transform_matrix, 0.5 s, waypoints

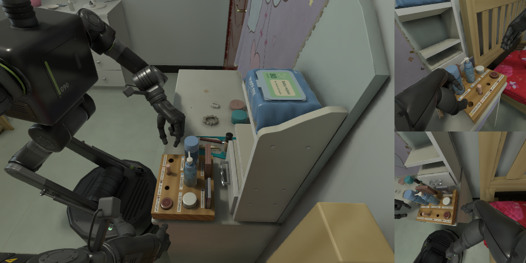R 446 -351 164, -41 67 -62, 87 7 -49, 96, tips 15 -12 123, 21 106 124, 4 106 125, -13 107 122, -28 104 102. L 428 -68 120, 6 -44 -90, -95 25 -18, 13, tips 15 -27 124, 15 -67 125, 7 -43 74, -10 -40 66, -21 -39 60. Base. Camera 608 -510 639, -14 69 -71, 98 20 0
right matrix: 0.285 0.868 -0.407 0.446 0.737 0.074 0.672 -0.351 0.613 -0.492 -0.619 0.164; gripper: 0.096; thumb: 0.015 -0.012 0.123; index: 0.021 0.106 0.124; middle: 0.004 0.106 0.125; ring: -0.013 0.107 0.122; little: -0.028 0.104 0.102
left matrix: -0.303 -0.951 0.057 0.428 -0.865 0.249 -0.437 -0.068 0.401 -0.182 -0.898 0.120; gripper: 0.013; thumb: 0.015 -0.027 0.124; index: 0.015 -0.067 0.125; middle: 0.007 -0.043 0.074; ring: -0.010 -0.040 0.066; little: -0.021 -0.039 0.060
base: 0.000 0.000 0.000

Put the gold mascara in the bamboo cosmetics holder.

right matrix: 0.285 0.868 -0.408 0.446 0.737 0.073 0.672 -0.351 0.613 -0.492 -0.619 0.164
left matrix: -0.703 -0.701 0.119 0.468 -0.708 0.675 -0.208 -0.010 0.065 -0.231 -0.971 0.125; gripper: 0.012; index: 0.015 -0.066 0.125; middle: 0.007 -0.043 0.073; ring: -0.010 -0.040 0.065
